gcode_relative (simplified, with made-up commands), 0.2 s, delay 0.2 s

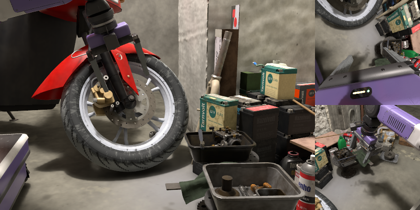R 705 13 403, 33 18 -93, 94 3 34, 110. Camera 653 -882 543, 15 96 -23, 99 -16 -1

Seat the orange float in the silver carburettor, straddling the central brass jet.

G91 G1 X26.8 Y-38.1 Z5.8 A5.8 B0.3 C-16.4 S110.0
